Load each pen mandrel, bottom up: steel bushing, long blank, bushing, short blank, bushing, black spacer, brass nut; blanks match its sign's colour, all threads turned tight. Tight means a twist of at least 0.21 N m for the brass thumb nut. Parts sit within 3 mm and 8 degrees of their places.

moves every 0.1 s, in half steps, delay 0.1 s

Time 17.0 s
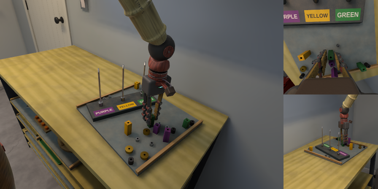C533 R519608381500600500586500551029e455463346

R497504499
hold
hold
hold
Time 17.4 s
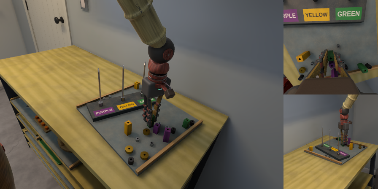C533 R519610381500600500586500551019e455465346

hold
R497496499499500498494
hold
R497496499500500500500
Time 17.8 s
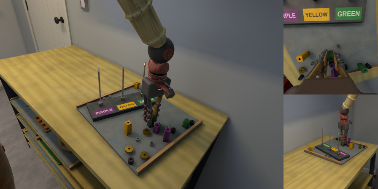C533 R519610381501600500586500551019e455465346

hold
hold
R497474502
R496450509
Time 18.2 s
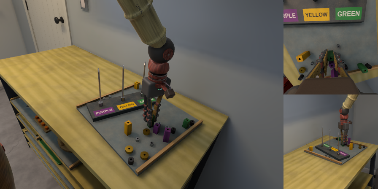C533 R519609381500600500586500551019e455465346

R494420526
R491408542
R492402555
R491406562
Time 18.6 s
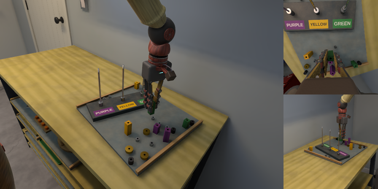C533 R519594387501600500586499551019e450457346

R491406567
R491406567
R490406565
R489408563503502501500
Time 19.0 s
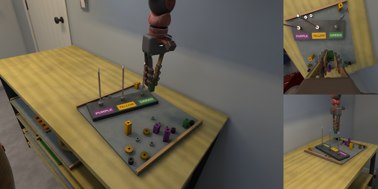C533 R517576400501600500586500551019e444451349

R489414566
R487424567
R481446572
R477466574
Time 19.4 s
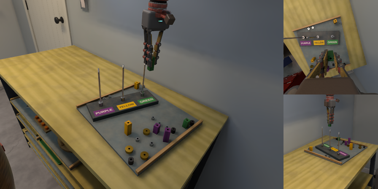C533 R515560414500600501586499550019e440447353

R475488566
R477496554
R482502533
R487500518
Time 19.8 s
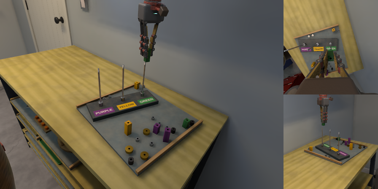C533 R511558427500600500586500550019e438450359

R492498507
R497498502
hold
hold
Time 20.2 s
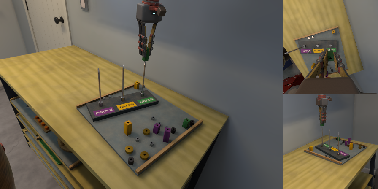C533 R510558428500600501586499550019e438450361

hold
R498498497498502501500
R498500497
R498502497498500501500
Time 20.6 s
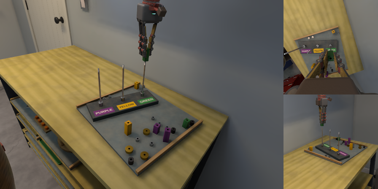C533 R510558428500600500587500550019e438451361

R497504499
R497506499
R497506499499500498500
R496506497
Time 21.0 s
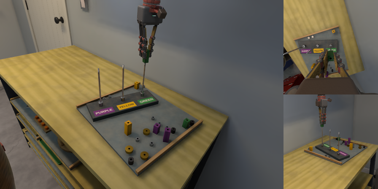C533 R510560428499600500587501550019e439452362

R496506497
R496508497
R497508499
R497508499
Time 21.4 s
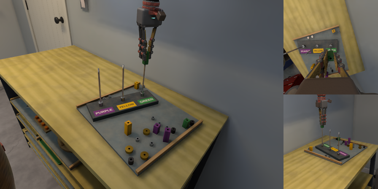C533 R510562428500600499587500550019e439453362

R497508499
R496504497
R496502497
hold
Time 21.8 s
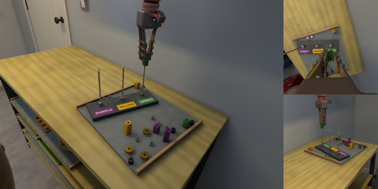C533 R510563428500600499587500550019e439453362

hold
R495502498
R494500497
R492500498
R491500496
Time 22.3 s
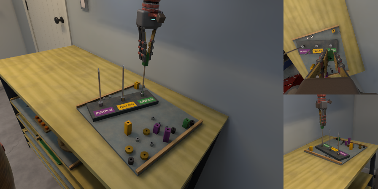C533 R510563428500600499587500550019e439453362

R492500498
hold
hold
R496512497
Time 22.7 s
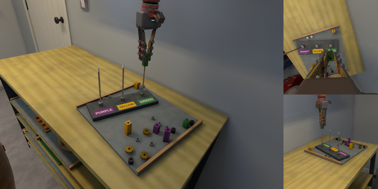C533 R510564428501600499587500550019e438453362

R499528498
R499552498
R499566498
R496578497
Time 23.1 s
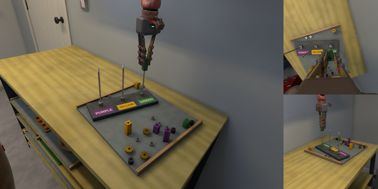C533 R510571428500600499587500550019e440456363

R496578497500500500500
R496576497
R496568497
R496554497
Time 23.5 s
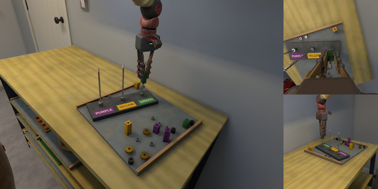C533 R510588428499600499587501550019e444464367

R496540497
R496524497
R496514497500500500510
hold
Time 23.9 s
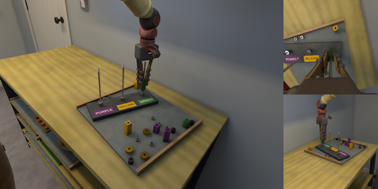C533 R510596428500600499587500550019e445469368

hold
hold
hold
hold
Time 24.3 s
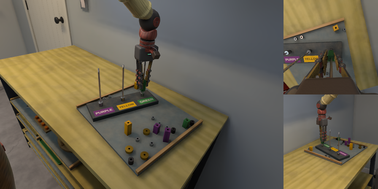C533 R510597428500600499587501550027e446469368

R498496501
hold
hold
hold
R506492483
